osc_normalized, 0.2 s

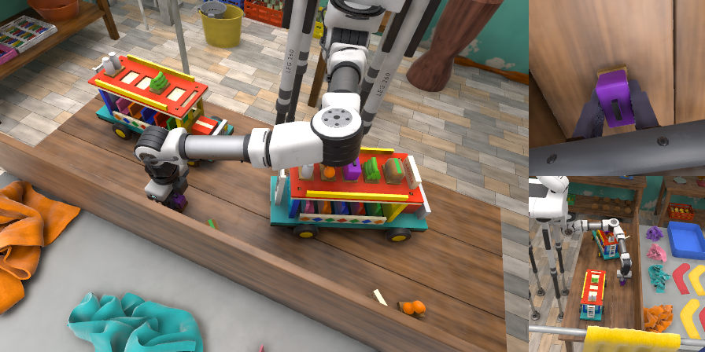R 684 -312 25, 0 0 -100, -100 8 0, 28. Base. Camera 997 -8 721, -56 -12 -82, -30 95 6

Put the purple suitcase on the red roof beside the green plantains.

[0.000, 0.000, 0.000, 0.000, 0.000, 0.000, 0.99, 0.000, 0.000, 0.000]
